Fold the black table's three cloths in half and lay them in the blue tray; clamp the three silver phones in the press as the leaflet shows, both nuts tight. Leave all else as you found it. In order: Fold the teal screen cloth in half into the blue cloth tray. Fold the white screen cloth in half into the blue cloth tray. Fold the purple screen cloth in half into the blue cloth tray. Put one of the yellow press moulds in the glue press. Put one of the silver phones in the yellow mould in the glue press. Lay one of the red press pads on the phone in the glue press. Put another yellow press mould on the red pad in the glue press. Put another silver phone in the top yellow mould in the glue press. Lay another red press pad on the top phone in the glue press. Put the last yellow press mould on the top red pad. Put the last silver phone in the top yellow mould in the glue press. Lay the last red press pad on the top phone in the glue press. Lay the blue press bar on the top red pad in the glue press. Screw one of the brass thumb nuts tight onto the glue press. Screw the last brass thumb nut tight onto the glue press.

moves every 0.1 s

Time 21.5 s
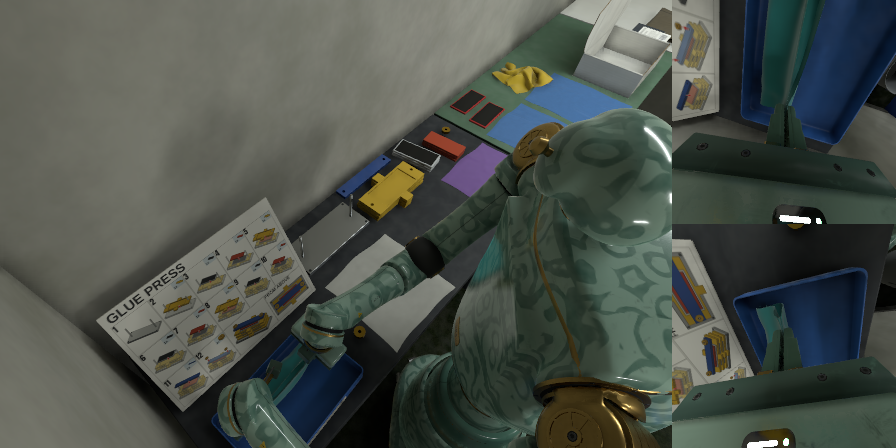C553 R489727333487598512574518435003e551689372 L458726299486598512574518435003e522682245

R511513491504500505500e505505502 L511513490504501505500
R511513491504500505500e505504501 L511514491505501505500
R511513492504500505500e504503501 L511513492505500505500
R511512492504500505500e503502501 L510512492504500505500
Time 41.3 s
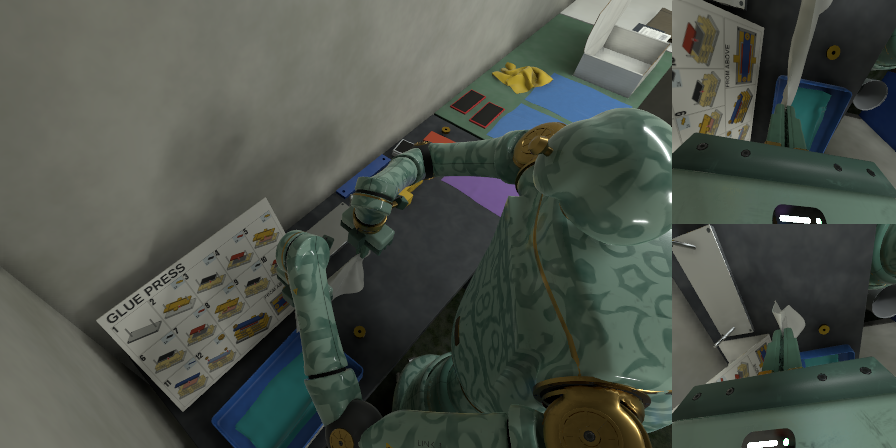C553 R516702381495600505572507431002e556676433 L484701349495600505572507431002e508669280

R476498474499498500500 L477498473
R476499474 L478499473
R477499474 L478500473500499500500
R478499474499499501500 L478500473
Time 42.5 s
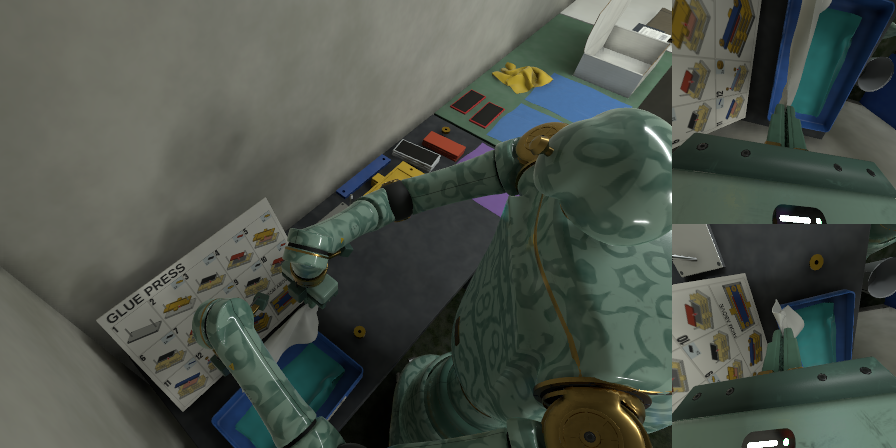C553 R488702351498600502575503433002e536673398 L457701317498600502575503434002e507667266

R487502486e498501477 L488502485
R488502487499500500500 L490501486499500500500
R491503489 L491502488
R492502491499500500500 L492502490
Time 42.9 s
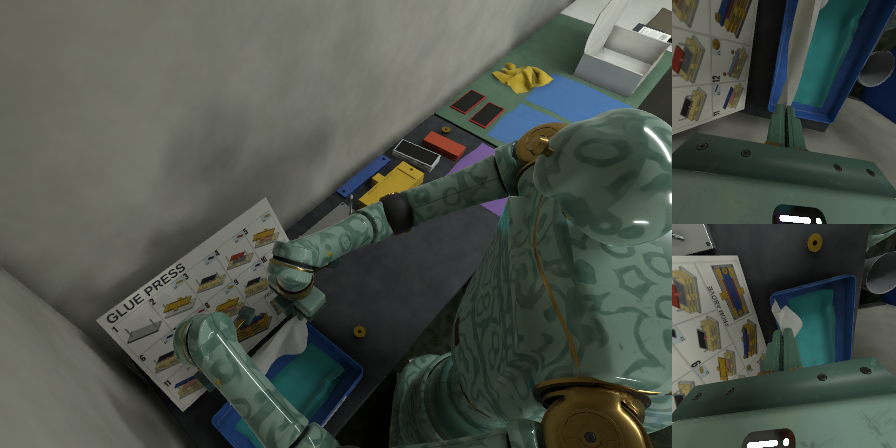C553 R482703345499600501575502434002e534672389 L451702311499600501575501434002e506666265

R494503492 L494502492499499499500
R495503493e502502486 L495502494
R496503495499500500500e503503488 L496503496
R498503497 L498503496
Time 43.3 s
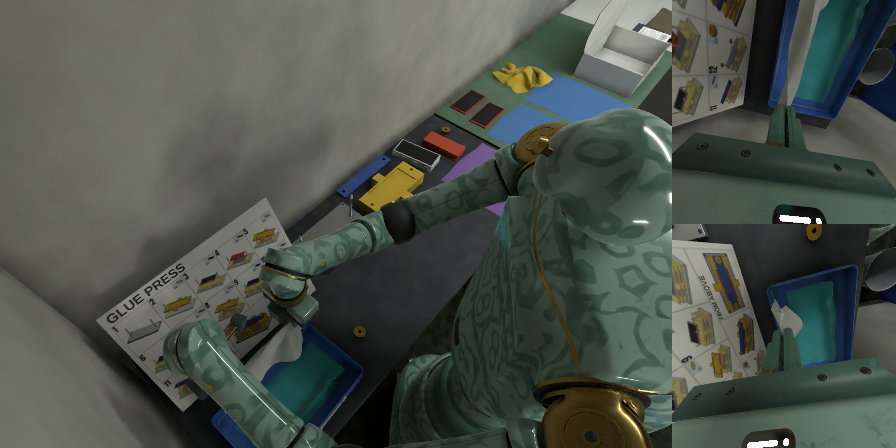C553 R480705342500600500575500434002e535672383 L449704308500600500576500435002e506665266

R499503499 L499504497
R499503499 L500504499
R500502499
hold
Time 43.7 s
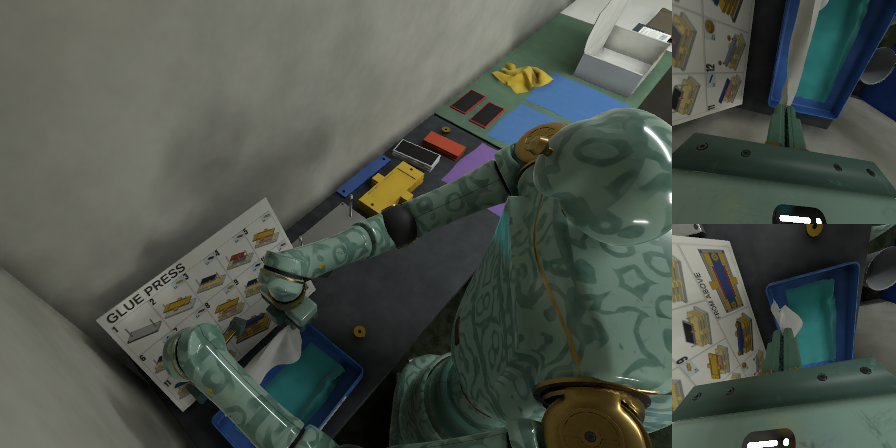C553 R479706341500600500575500434002e535673382 L448705307500600500576500434002e506666266

L500499500
hold
hold
hold
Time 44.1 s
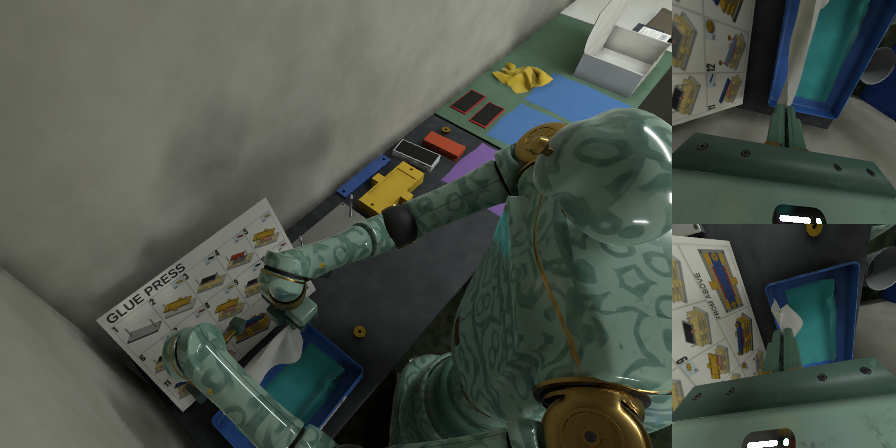C553 R479706341500600500575500434002e535673382 L448705307500600500576500434002e506665266

hold
hold
R495494506502500502500 L494495504502500502500
R489490511504500505500 L488490509504500505500
R486490513505499506500 L485490512505500506500
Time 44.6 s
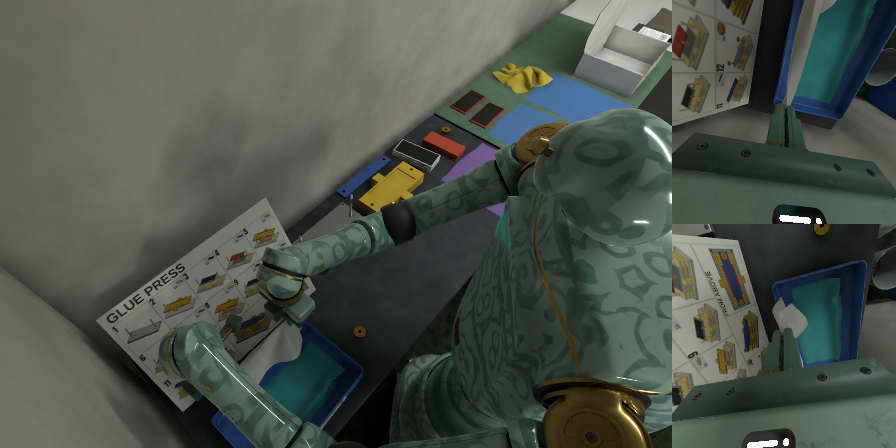C553 R477704344496600503575505434002e534672383 L445703309497600503575504434002e505664267

R485493514506500506500 L484493513505500507500
R483496514506500506500 L483496513506500507500
R483499514505500506500 L483499513506500507500
R485503513505500507500 L484503513505500507500
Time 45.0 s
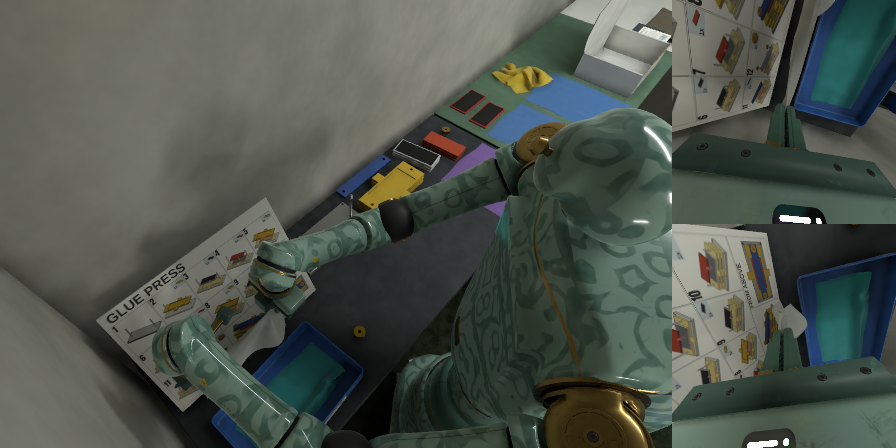C553 R469702350487599511574517435002e533670383 L438702315488599512574517435002e504663270

R487506512505500507500 L486506512505500507500
R489510509504500505500e503504499 L489510509504500506500
R492514506504500504500e504506498 L492514506504500505500
R496519503503500503500e507510496 L496519503503500504500
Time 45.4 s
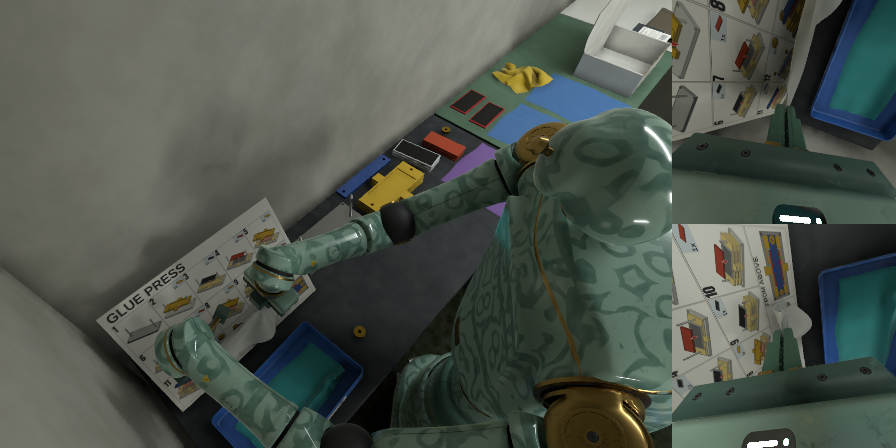C553 R464707354480596518572527437002e534672382 L433706320480596518572527436002e505664272

R501522499501500502500e509512495 L500522500
R506518495 L506518495500499500500
R511513492499500499500 L512514491499499499500
R515510489 L515510489499500498500
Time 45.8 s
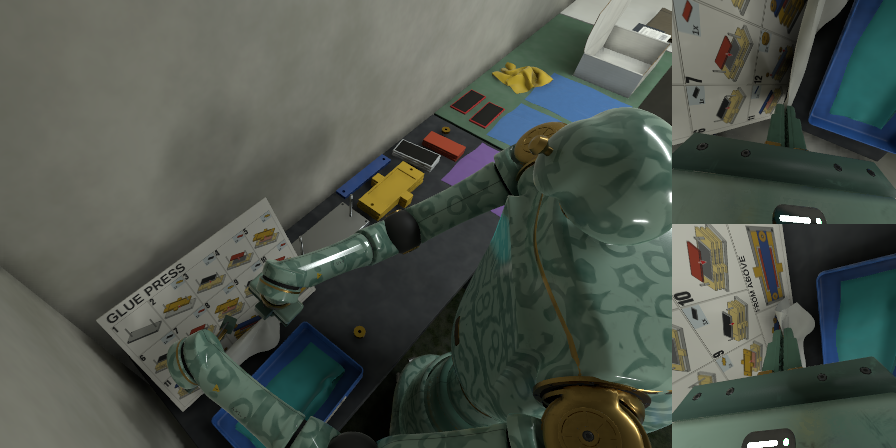C553 R466715352479596518572528437002e538676380 L435714318479596518573528437002e508669269

R516507488499500498500 L516507487498500498500
R517506487498500498500 L517505487498500498500
R518505486498500498500 L518505486498500498500
R518505486498500498500e505506500 L518505486499500498500
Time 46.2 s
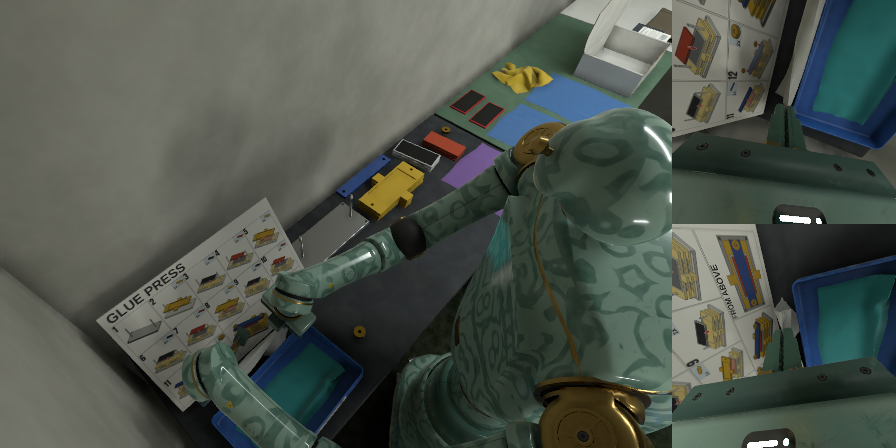C553 R473718347481597516573524436002e541680379 L442717312481597515573524436002e511674262

R519505485498500498500 L518505485499500497500
R519506486 L518506485
R518507486 L518507486
R518508486501500500500 L518507486500500501500
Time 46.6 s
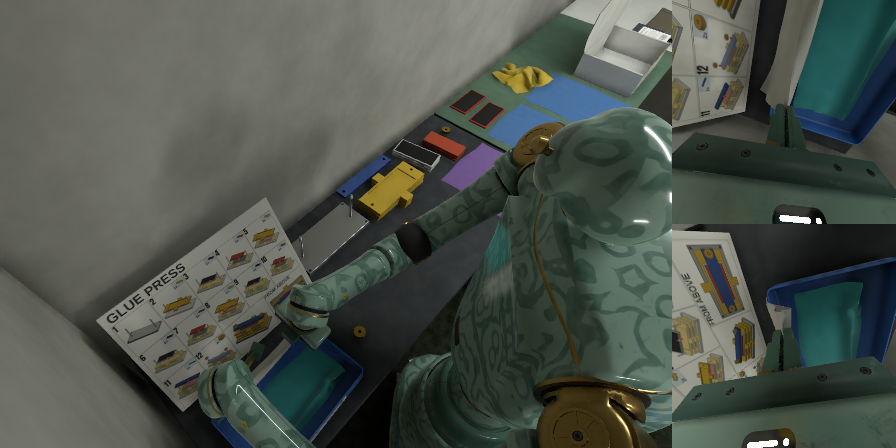C553 R481721340483598514573522436002e545684378 L450720306483598515574522436002e516678254

R517508485502500501500 L518508486501500502500
R517509486502500502500e509508496 L517509486502500502500e518512481
R516510487502500503500e509508497 L516510487503500502500
R515511489502500503500 L515511488503500502500
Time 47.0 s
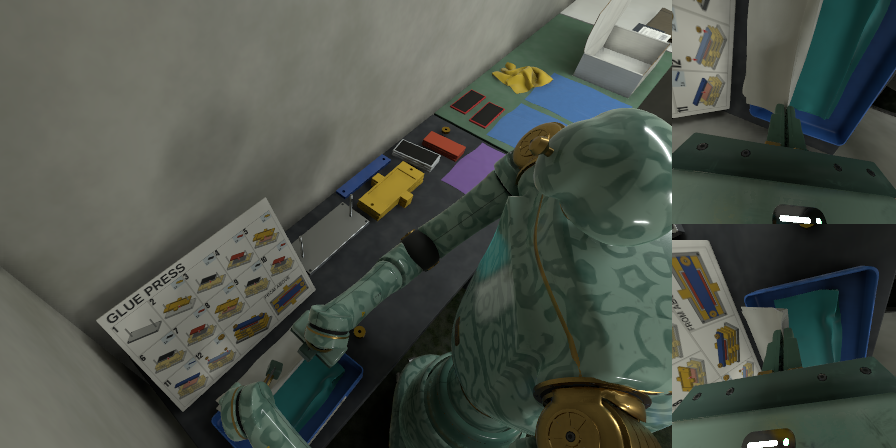C553 R488725334480596517572526436002e549687375 L457724299480596517573526437002e524683245

R515512488502500503500 L514512489502501503500
R514512489503500503500 L513512489503500504500
R513512490503500503500e506504496 L513512490503500504500
R512511491503500504500e502502500 L512511491503500504500
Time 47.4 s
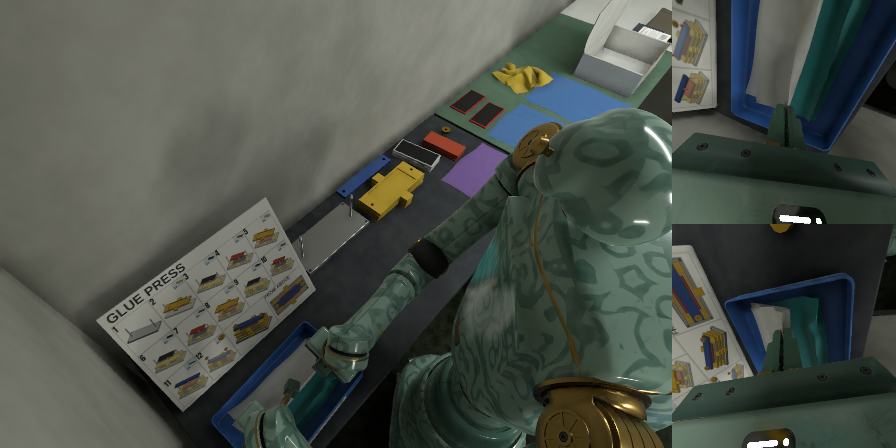C553 R495731329475595521571533438002e553690372 L463730294475595521571533438002e532686237

R511511492503500504500e501501501 L511511492504500504500
R510510492503500503500e500500500 L510511492503500503500
R510509492503500503500e499499499 L510510492503500503500
R509509493e500499499 L509508493
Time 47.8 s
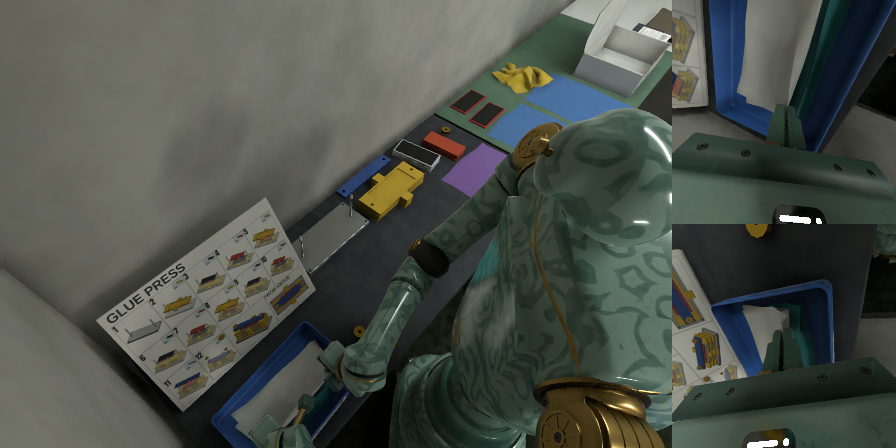C553 R499736325470592526569540439002e553690372 L468735291471592526569539440002e540688231

R507507495501500501500e501500499 L507507494501500502500
R504504497e501500499 L504504497
hold
hold
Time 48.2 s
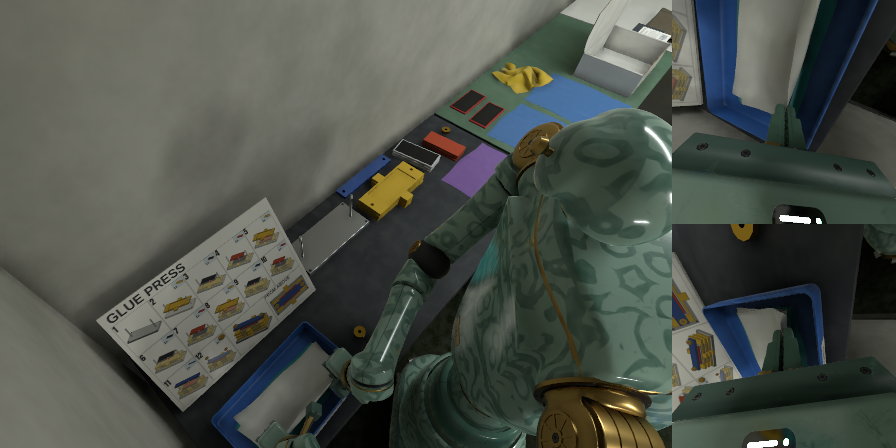C553 R501738323469591527569541440002e553690372 L470737289469591527569541440002e543689229

hold
R500500500500500500514 L500500500500500500514
R501501500 L500501500
R502499499 L502499499
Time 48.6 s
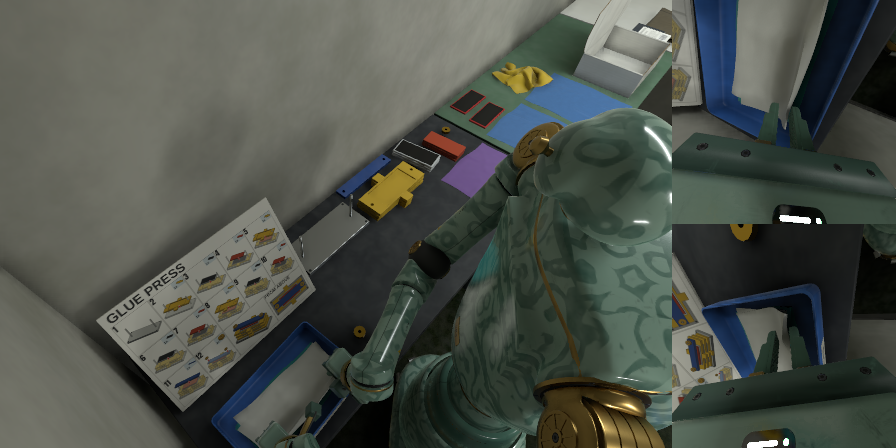C553 R501738323469591527569541440016e554690371 L470737289469591527569541440016e543689229

R504496497 L504496497
R505494496 L505494496
R506492496 L506492496
R505490496499500499500 L505490496499500499500
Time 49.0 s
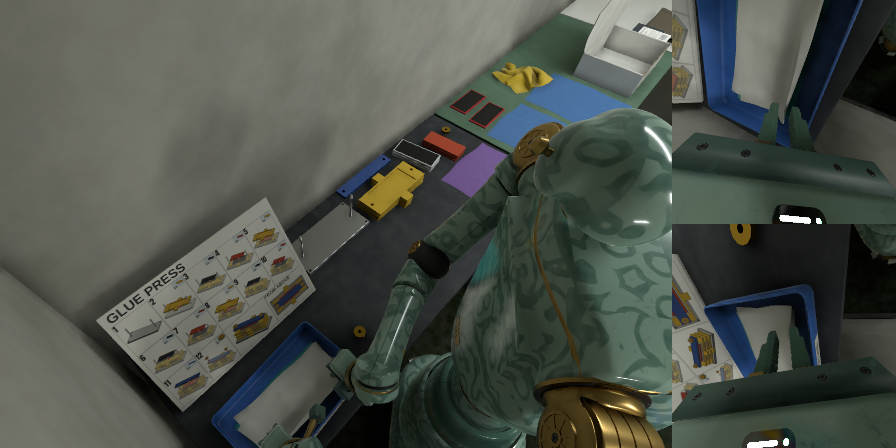C553 R503735322469591527569541440016e553690371 L472734287469591527569541440016e544687226

R504488497498500498503 L504488497498500498503
R502484499496500496500 L502484499497500495500
R501480501495500494509e487492509 L501480501495500493509
R500477506493499491500e485490514 L500477505493500491500
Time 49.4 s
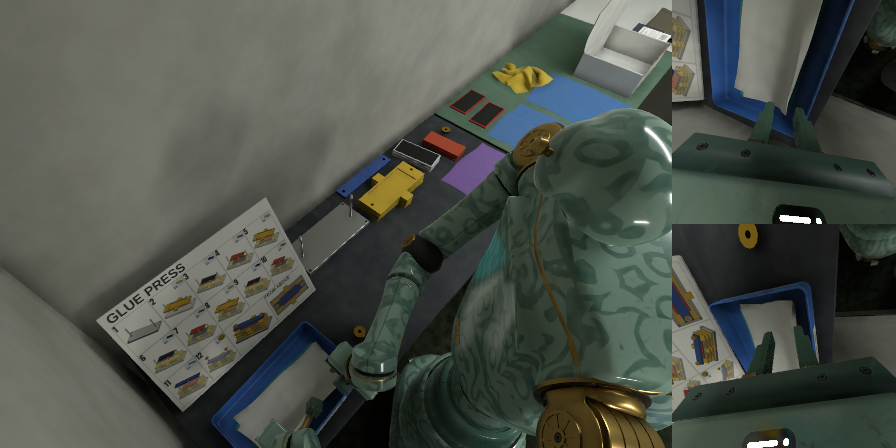C553 R504727321476595520571532438028e549688374 L473727287476595521572531438027e540684226

R500476512492498489508e486491519 L501476510491499489509
R501477520491497489500e489494526 L505476517491497489500
R502481527491496489510e492496533 L509479524491495489510
R503485534493494489500e496498537 L512484528492493489500
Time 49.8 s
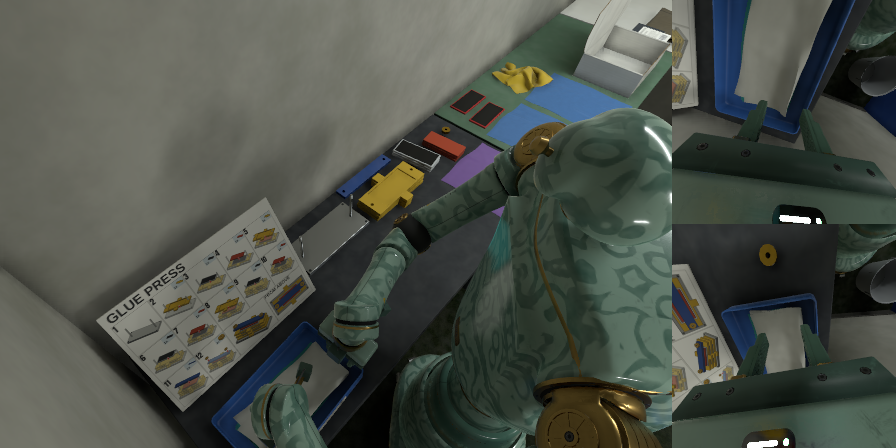C553 R504718331491599506578511439046e545685385 L475717295491599507579511439046e526679234

R504490536495492491500e502502533 L513489528493493491500
R502495523497495495500 L508494517496495495500
R501499508 L503497506
hold
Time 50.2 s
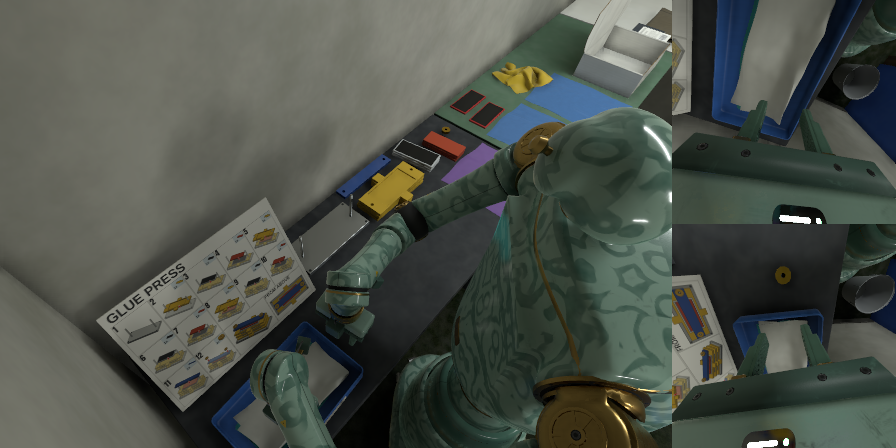C553 R505716339497600501582503444046e546686394 L478715301497600501583503444046e519676241

hold
hold
hold
L501500500
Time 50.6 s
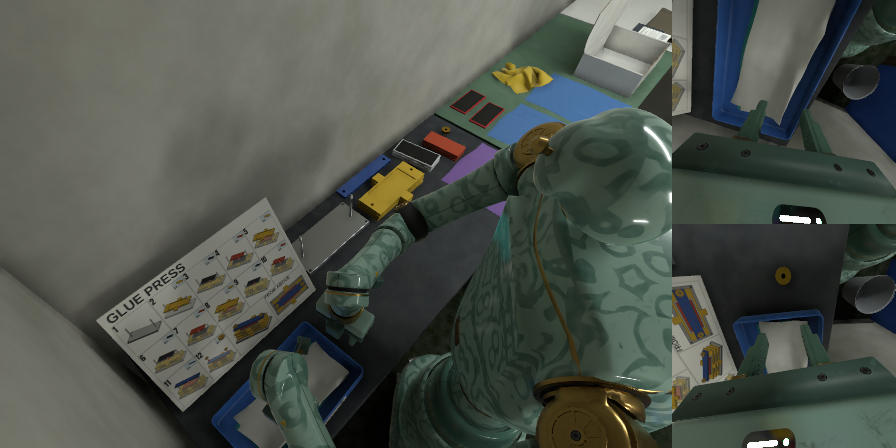C553 R505716339497600502582503443046e546686394 L478715301498600502583503444046e519676241

R501499501 L501500501
hold
hold
R500500500
hold
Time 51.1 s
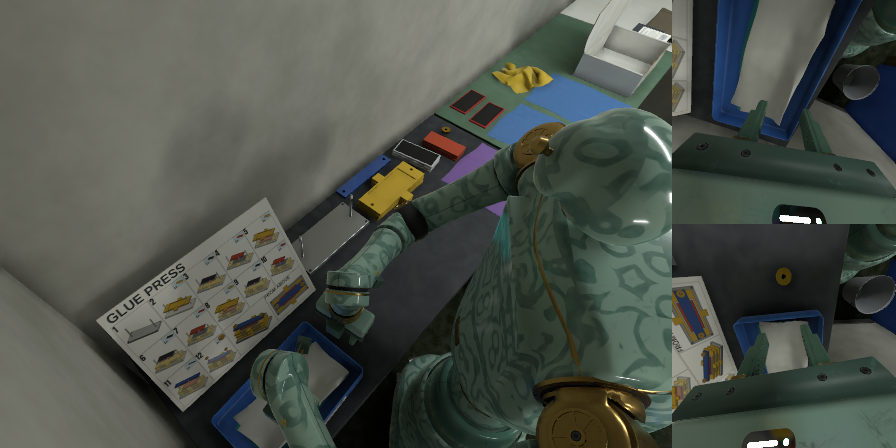C553 R505716340497600502582503443046e546686395 L478715302498600502583503444046e519676241

L501499500 B500498498
B499493493
B497487485
B496480477
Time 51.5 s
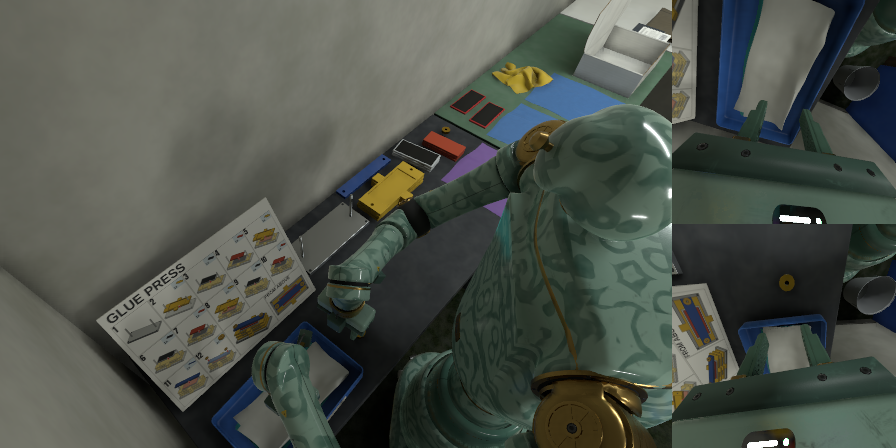C553 R507716344497600502581503441046e548685399 L479715307498600502581503442046e518676246

B494473470
B493467463
L501499501 B492461457
B490456451
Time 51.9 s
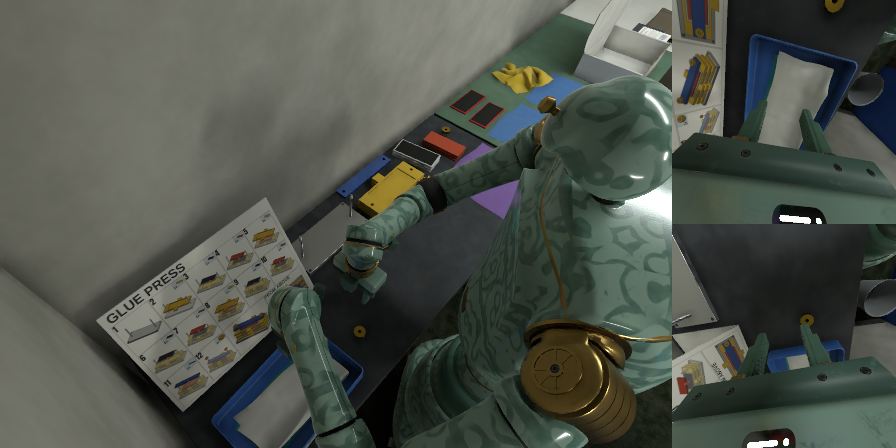C553 R516716368498600502574503433046e563685417 L484715334498600502574503433046e516676269

B489452446
B488449443
B487446440
B487445438
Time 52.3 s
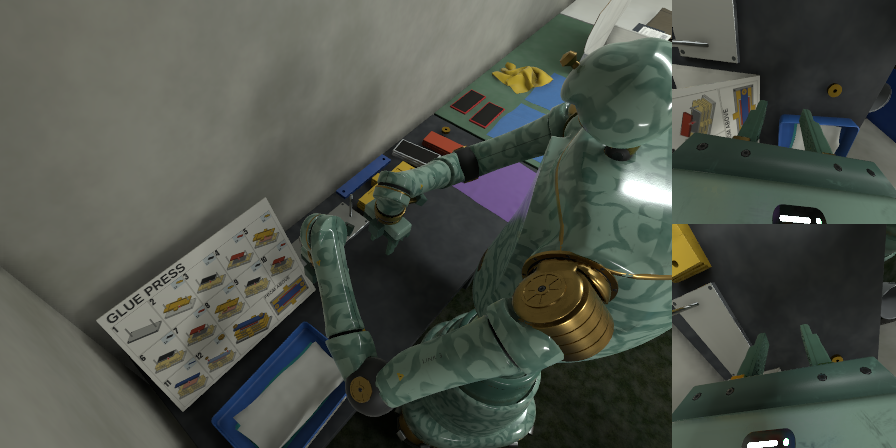C553 R535716403498600503561503421046e590686443 L498715375498600502561503421046e518676305

B487445438
B487445439
B487446439
B487448442
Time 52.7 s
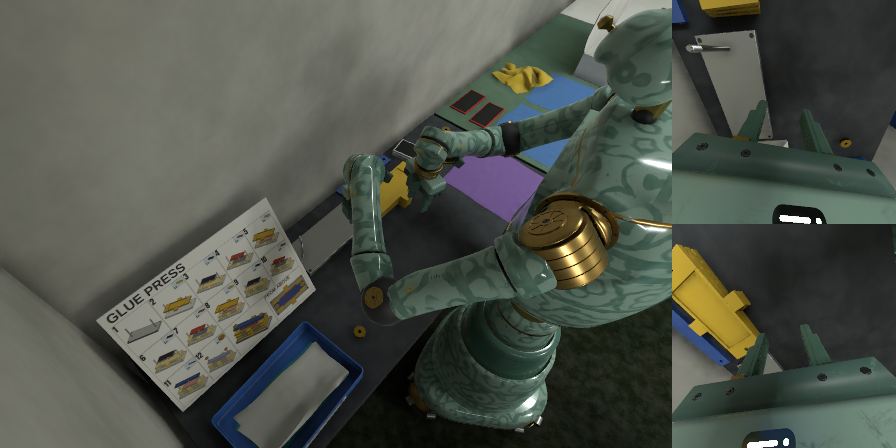C553 R562716437498600503545503411046e624686465 L521715416499600502545503411046e527676344

B488451446
B490456450
B491460455
B493465462
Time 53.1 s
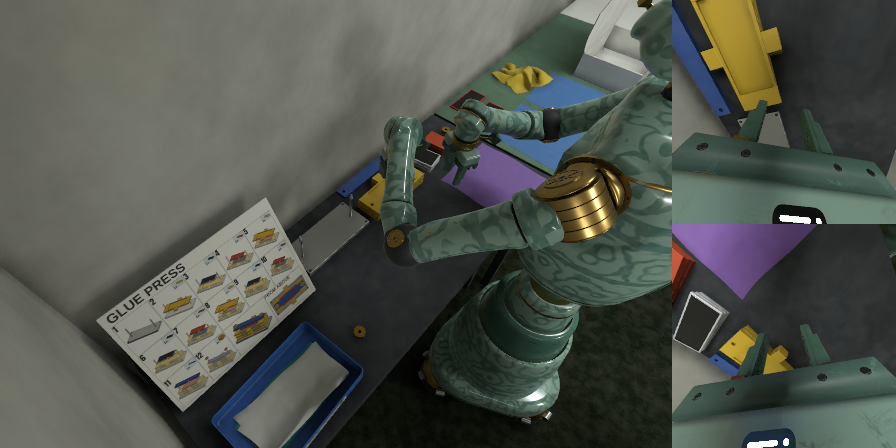C553 R587716457499600503532503405046e655686478 L543715443499600503532503405046e540676374

B494472469
B495478476
B497484483
B499492491
